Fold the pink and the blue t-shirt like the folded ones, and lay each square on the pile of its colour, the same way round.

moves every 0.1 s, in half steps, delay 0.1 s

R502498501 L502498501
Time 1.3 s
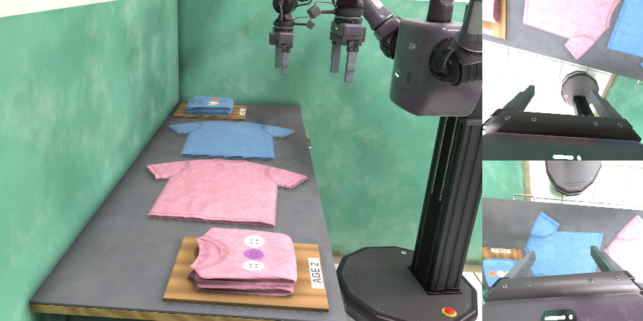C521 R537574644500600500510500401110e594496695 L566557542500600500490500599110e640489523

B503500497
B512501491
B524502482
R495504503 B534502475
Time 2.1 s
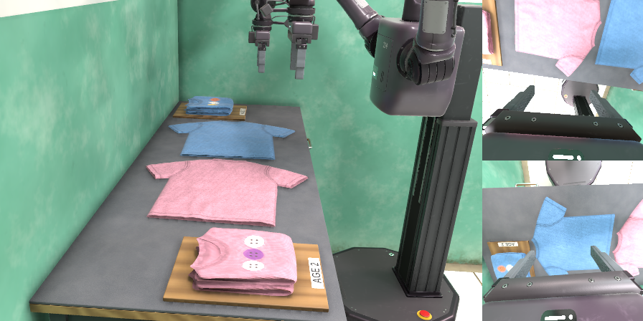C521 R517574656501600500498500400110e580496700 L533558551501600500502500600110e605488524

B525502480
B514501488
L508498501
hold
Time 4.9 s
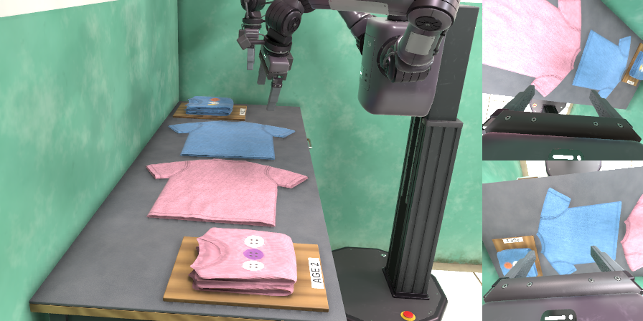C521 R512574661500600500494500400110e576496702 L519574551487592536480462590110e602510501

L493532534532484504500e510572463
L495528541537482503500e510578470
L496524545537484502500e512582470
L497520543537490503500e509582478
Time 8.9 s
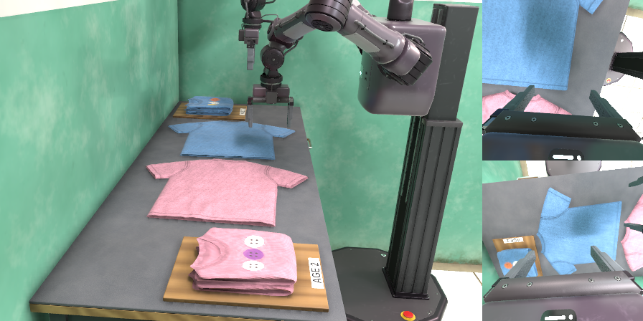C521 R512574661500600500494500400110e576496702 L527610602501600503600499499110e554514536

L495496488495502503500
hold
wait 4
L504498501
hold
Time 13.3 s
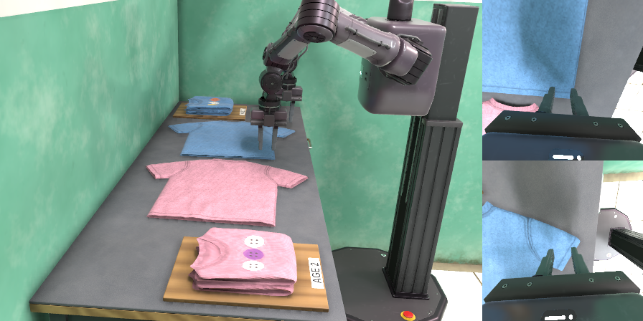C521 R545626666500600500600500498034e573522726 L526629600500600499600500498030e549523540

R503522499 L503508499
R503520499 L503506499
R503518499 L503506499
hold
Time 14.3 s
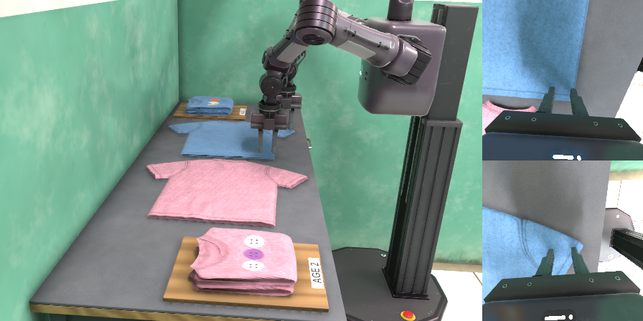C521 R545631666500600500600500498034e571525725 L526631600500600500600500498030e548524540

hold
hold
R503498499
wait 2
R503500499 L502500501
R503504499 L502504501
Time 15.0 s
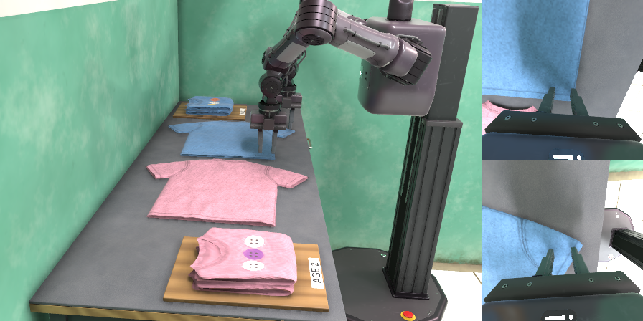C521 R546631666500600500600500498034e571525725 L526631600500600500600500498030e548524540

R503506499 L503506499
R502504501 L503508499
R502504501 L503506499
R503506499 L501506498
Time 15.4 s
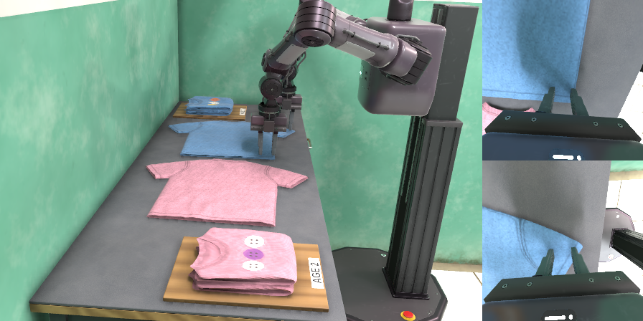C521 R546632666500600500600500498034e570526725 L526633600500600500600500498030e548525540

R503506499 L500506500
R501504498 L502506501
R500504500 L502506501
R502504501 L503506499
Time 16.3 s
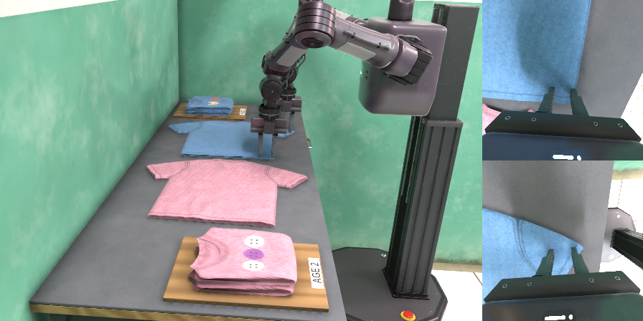C521 R546634666500600500600500498034e570527725 L526634600499600499600501498030e547526541

hold
R502506501500500500495 L502506501500500500496
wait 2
R502504501
L503504499
hold
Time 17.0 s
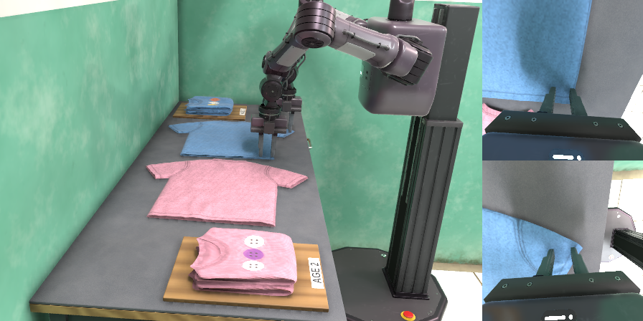C521 R546634666500600500600500498029e570527725 L526634600499600499600501498027e547526541

R500504500500500500493 L503504499501500498494
R498504499 L500504500
R498504499502500501494 L498504499500500500495
R496506499 L498504499
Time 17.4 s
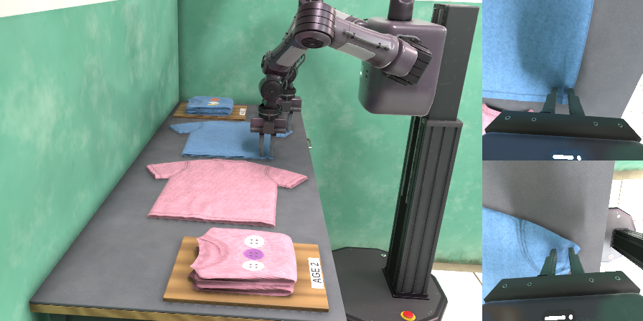C521 R545634666500600500600500498018e569527725 L526634600500600500600500498017e547526541

R496504501500500500494 L498506499500500500496
R494504500 L496506499
R496506501500500500494 L496506499500500500493
R494506500500500500494 L496506499500500500494
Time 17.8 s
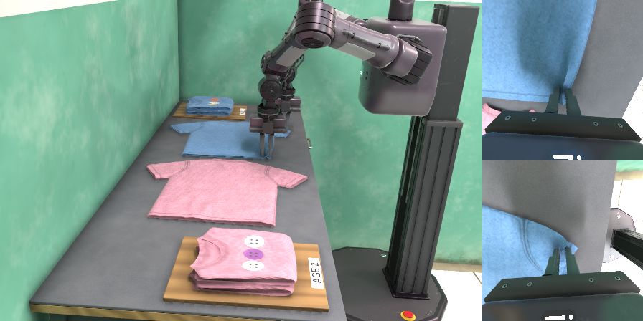C521 R544634666500600500600500498006e569527724 L525634600499600500600501498007e547526541

R496504501 L496506499
R494504500 L496508499
L496508499
L496506499
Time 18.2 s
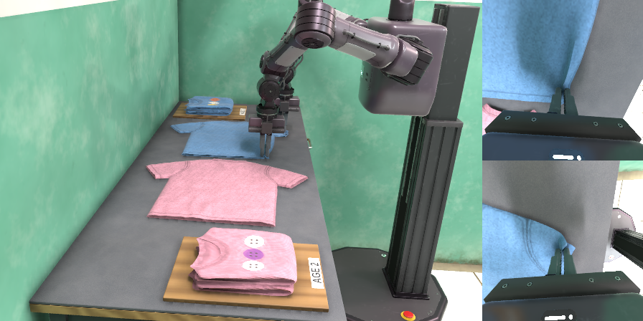C521 R543634666501600500600499499005e569527724 L525634600500600500600500498005e547526541

hold
hold
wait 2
R496496501 L496504499
R494486500 L496502499
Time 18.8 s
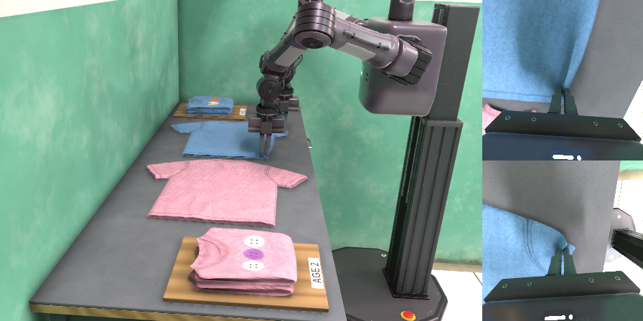C521 R543634666501600500600499499005e569527724 L524634600500600500600500498005e547526541

R492480499 L496498499
R490474499 L498494499
R487470500 L498490499
R485470500 L496488499
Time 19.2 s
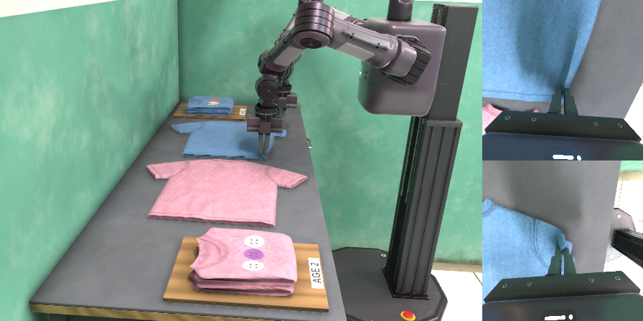C521 R541629666501600500600499498005e570525725 L523633600500600500600500498005e547526541

R479470500 L496488499
R475470498 L494488500
R473470500 L492490499
R470468501 L492490499
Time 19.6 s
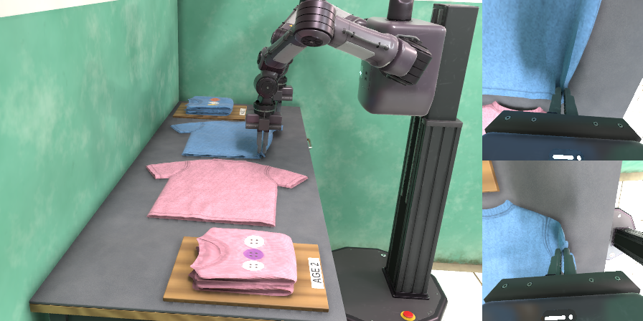C521 R535623666500600500600500498005e571522723 L522631601500600500600500498005e548524541

R468468500 L492488499
R466472500e493484481 L492488499
R464474501 L492490499
R462474500 L492490499
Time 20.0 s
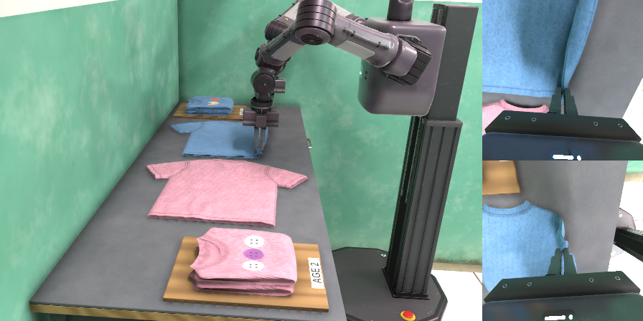C521 R528616666500600500600500498005e570518720 L519629601500600500600500498005e548524541

R460478500 L490490499
R462482500 L490492499
R479490500
L500498500
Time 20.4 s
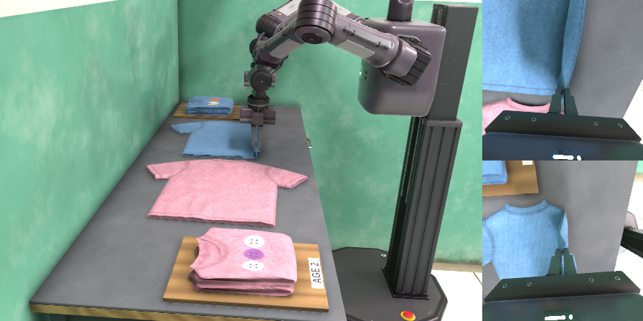C521 R520612667501600500600499498005e568517718 L517627601500600500600500498005e548523541

hold
hold
L503498499
hold
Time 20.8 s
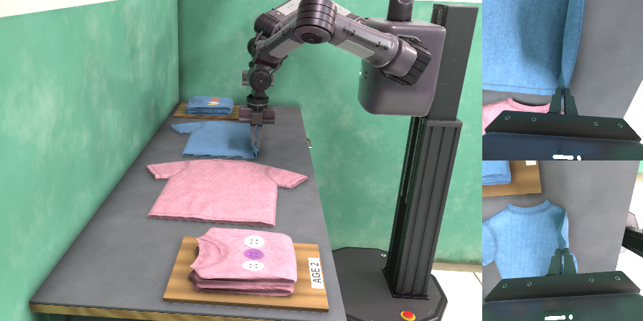C521 R519612667500600500600500498005e568517717 L517627601500600500600500498005e548523542

hold
L501498498
hold
hold
L503500499
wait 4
R485500500501500498500 L500496500500500494500
R468504500499500496500 L498494499500500487500
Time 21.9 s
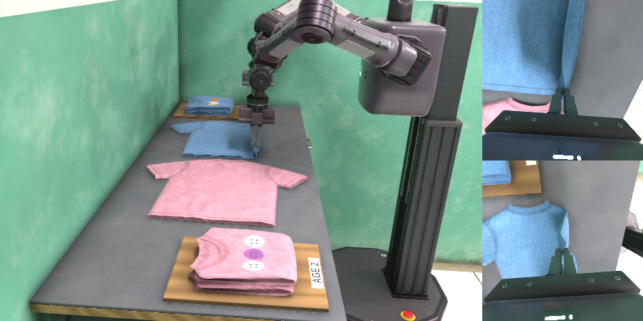C521 R518612667501600500600499498005e567518716 L517626600501600500600499498005e548523542

R462510500500500494500 L492498499499500485500
R461514502500500494500 L489502501499500485500
R464518501499500496500 L492502499500500485500
R466520502501500496500e472512462 L492504499500500485500
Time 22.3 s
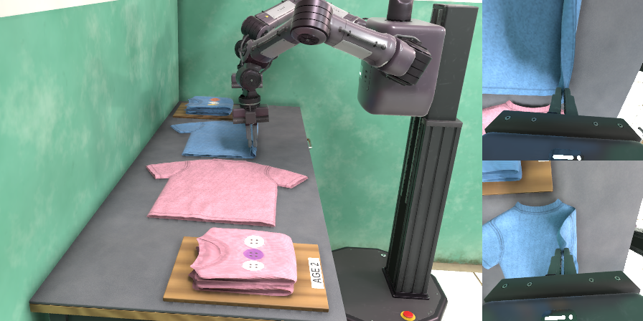C521 R508615667506600499600494498005e562520710 L514627601513599499599487498005e546525546

R468520500501500496500e473512460 L492504499500500487500
R469522498499500496500 L494504498500500487500
R473524500499500496500 L494506498500500485500
R475524500499500496500 L494506500498500487500
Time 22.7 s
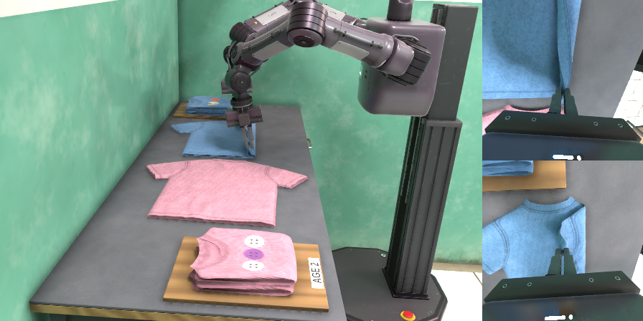C521 R501621667510600500599490499005e556523702 L512628601524597499597476498005e544527552

R479524501499500496500 L496506501498500487500
R483524501500500494500 L497506501500500485500
R485522500 L498506499500500487500
R490520499501500496500 L499506497500500487500
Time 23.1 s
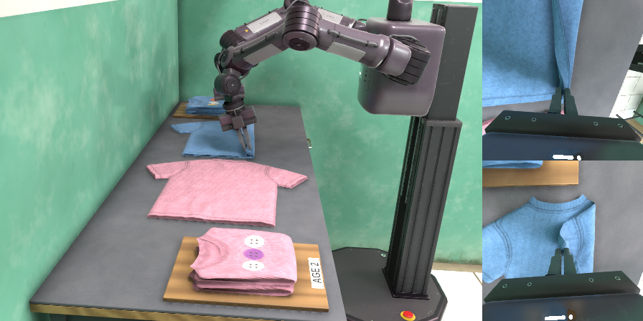C521 R496626667514599499599486499005e552528696 L511630601534594499594466498005e542530559

R496520501502500494500 L501504498500500485500
R498516499499500496500 L502504501500500487500
R500510500 L502502501498500493500
hold
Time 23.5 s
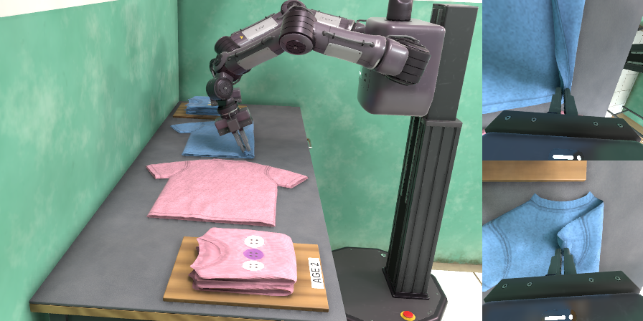C521 R495630667517598499598483499005e550532692 L510631601542591499591458498005e542533565

hold
hold
hold
hold
R504500501501500498500
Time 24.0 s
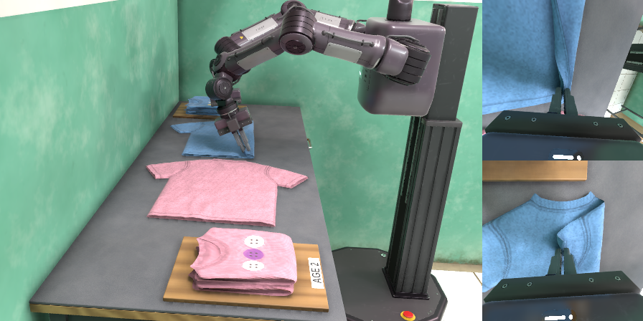C521 R495630667517599499599483499005e550532692 L510631601542591498591458499005e542533567

hold
hold
hold
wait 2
R502498501501502503511 L504500499502502501511
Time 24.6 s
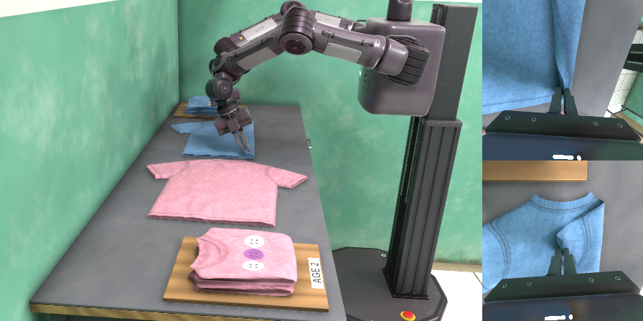C521 R495630667518598499598482499005e550532691 L510631601542591498591458499005e542533567

R502498501501504503519 L503500499504502501519
R500498500501502503500 L501498498503500505500
R498500499501500504500 L499498497501500509500
R494500500500500506500 L494500498500500513500
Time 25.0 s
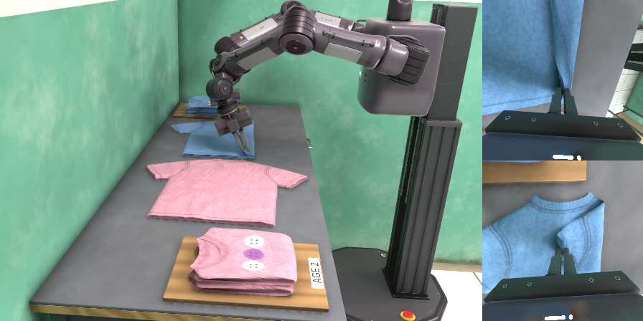C521 R495630668516599500599484497010e550532692 L510631601541591499591459497005e542533564

R489500501500500506500 L490500499499500516500
R485500500499500508500 L487498500500500519500
R484500499499500508500e496516499 L485498501501500521500
R483498501501500509500 L484498499501500523500
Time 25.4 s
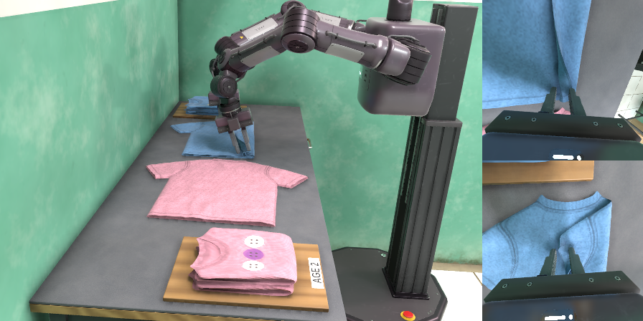C521 R491630668510599500599490497024e550533694 L507631601528596499596472497024e542530557

R481500500501500509500 L483498501501500523500
R481498500499500508500 L483500501501500521500e504490489
R483500501499500508500 L484500499501500517500
R491500501 L492498499
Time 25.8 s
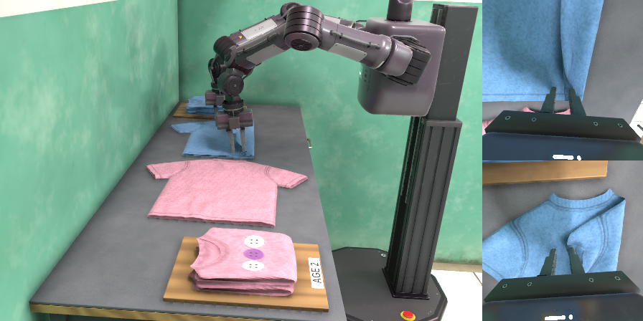C521 R487631668504600500600496497024e550534694 L503631601511599500599489497024e544528552

hold
R502498501
hold
L503498499
hold
R503500499 L501500498499500502500
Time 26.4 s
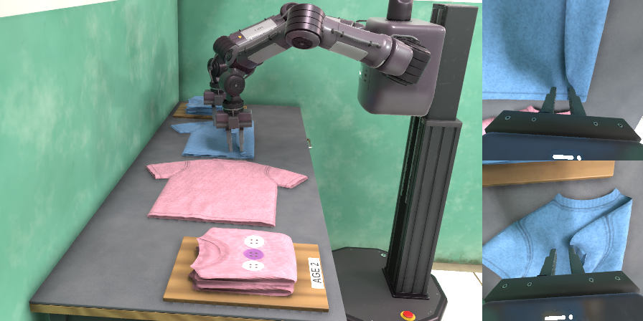C521 R486631668503600500600497497024e550534694 L502631601509600500600491497024e544528552

R501502498501500504500 L500502500
R498504499500500506500e498514506 L500504500501500504500
R496504501e496518499 L496504501500500506500
R491504501e492520485 L494504500499500508500
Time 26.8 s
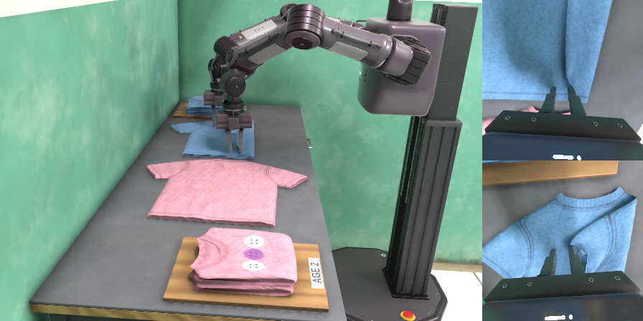C521 R485632668500600500600500497024e550535695 L501632601506600500600494497024e544528552

R485500500e491518476 L490502499501500511500
R484500499 L490500499501500511500
R485500500 L488500498
R485498500 L487500500
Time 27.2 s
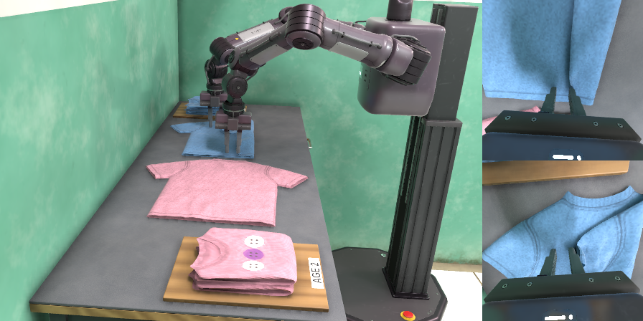C521 R481632668501600500600499497024e549538691 L498632601500600500600500497024e544528551

R482500503 L487500500
R483500501 L487500500e496514507
R483498501 L487498500e494520504
R485498501 L488498498e494520506
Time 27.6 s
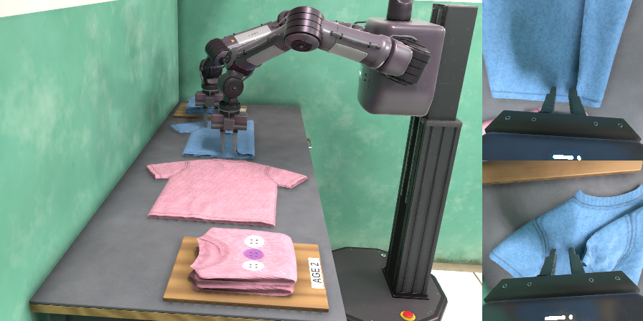C521 R476632668501600500600499497024e547541685 L495632601500600500600500497024e543530552

R487498500 L490498499
R490498499 L493498502
hold
hold
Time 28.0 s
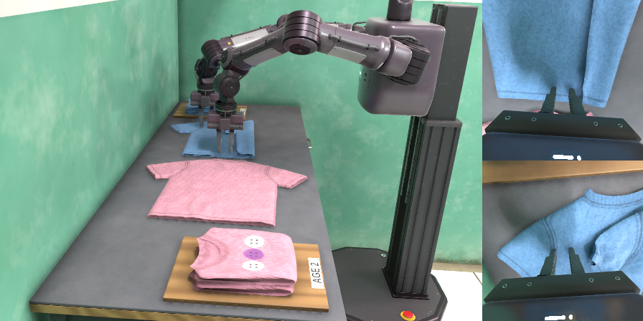C521 R473632668500600500600500497024e547543679 L493632601500600500600500497024e543532553

hold
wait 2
R508498502
R510498501
R508498501
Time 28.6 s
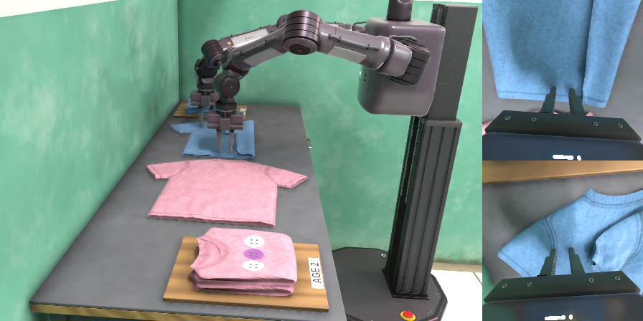C521 R473632668500600500600500497024e547543680 L493632601500600500600500497024e543532553

hold
hold
hold
B504500500
B512500500
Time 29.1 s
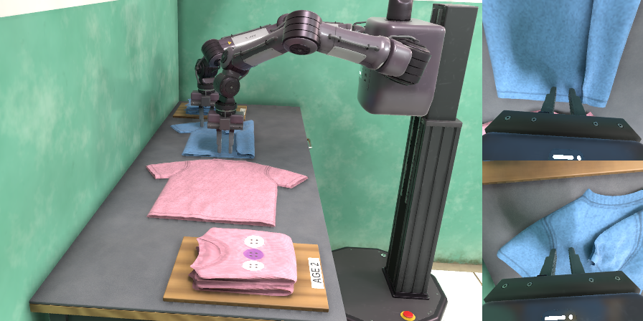C521 R473632668500600500600500497024e546543680 L493632601500600500600500497024e542532553

B523500500
B531500500
R497504501500500500500 B535500500
B534500500
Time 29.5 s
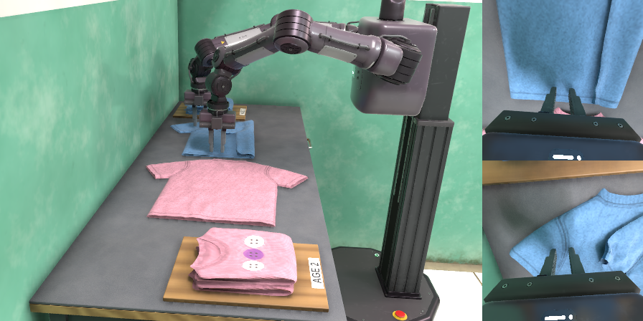C521 R462632669500600500600500497024e534543681 L482633602500600500600500497024e529532554

R508494501 B530500500
B522500500
B510500500
hold
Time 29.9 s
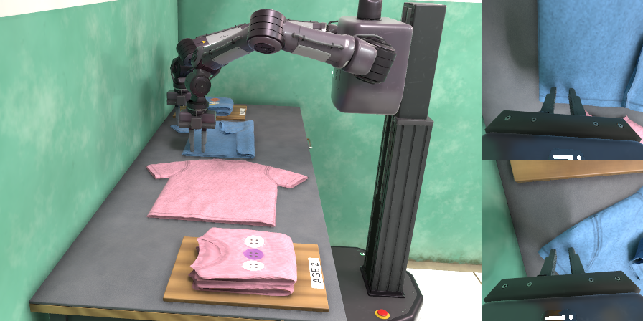C521 R450633670500600500600500497024e525542682 L470633603500600500600500497024e520531554

hold
hold
hold
hold
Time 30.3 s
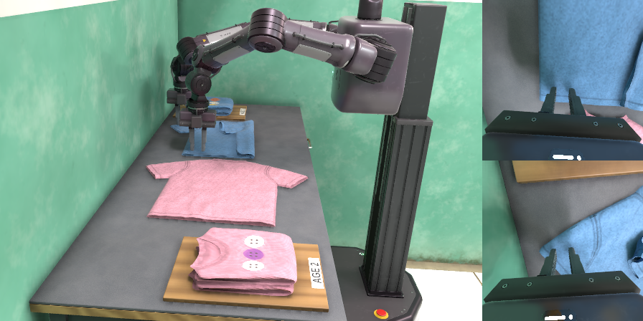C521 R451632669500600500600500497024e524543682 L471632602500600500600500497024e520532555

hold
hold
hold
R506498500
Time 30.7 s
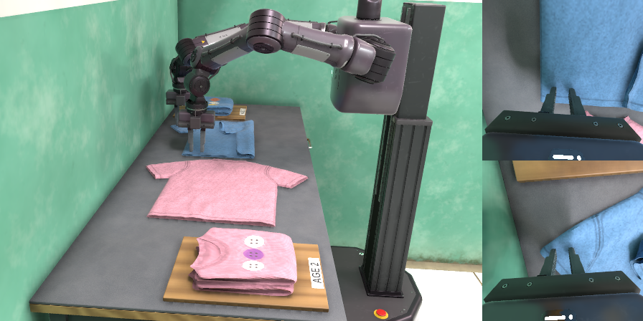C521 R451632670500600500600500497024e524543682 L470632603500600500600500497024e520532555

R504498499500500500504 L502498501500500500504
R503498499 L496500499
R499500497 L489500496
R497500497 L482498496
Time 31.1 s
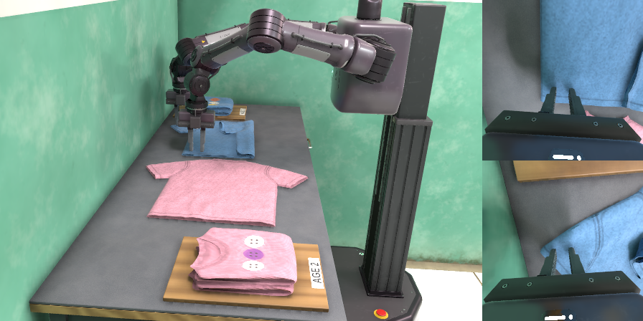C521 R450632669500600500600500497024e524543681 L470632603500600500600500497024e520532555

R497500495 L482498496
R497502497 L486500498
L490502499
R504500499
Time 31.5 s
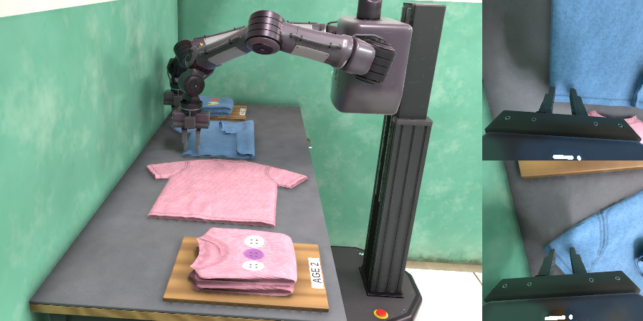C521 R448633668500600500600500497028e524546676 L465633602500600500600500497028e519533558

hold
hold
L503498499
hold
R506500500 L502500501
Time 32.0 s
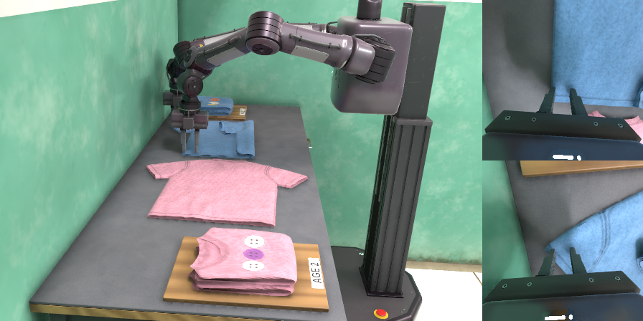C521 R448633668500600500600500497028e524547676 L465633602500600500600500497028e519533558

R506504500 L502504501
R508506501 L503508499
R508504501 L503508499
R508506501 L503508499
